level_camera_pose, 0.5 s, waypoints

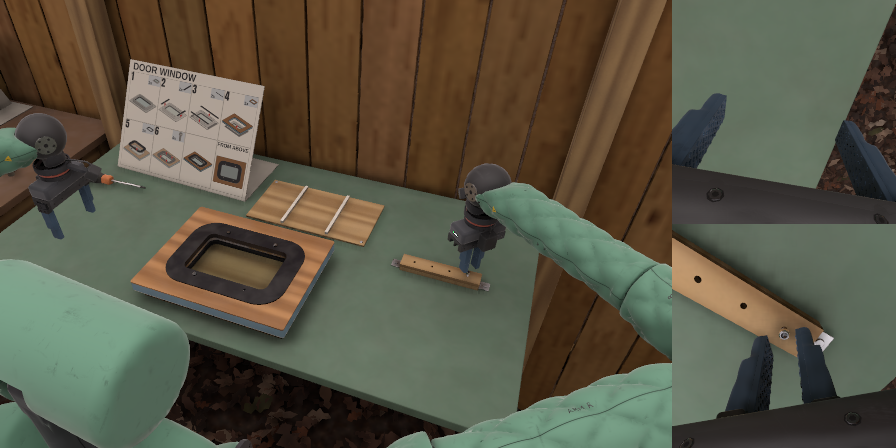R 296 814 841, 0 100 0, 91 0 42, 20. L -569 748 908, 0 100 0, -36 0 -93, 88. Base. Camera 870, 0 64 77, 100 -1 0
R574703460500600500591500542020 L358687477500600500464500407088 B500500500

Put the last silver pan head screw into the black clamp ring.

R574708460
